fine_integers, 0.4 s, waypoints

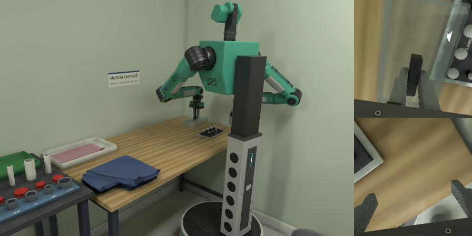R 227 -377 95, 15 -4 -99, -25 -97 0, 110. L 446 -141 130, 0 0 -100, -98 -22 0, 16. Base. Camera -1026 1310 702, 73 -62 -27, -64 -77 3
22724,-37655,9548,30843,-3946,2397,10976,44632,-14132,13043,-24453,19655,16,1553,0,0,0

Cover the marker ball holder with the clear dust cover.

22713,-37657,9549,30843,-3945,2400,10976,33928,-21223,12861,-24069,20217,110,0,5,-12,-2
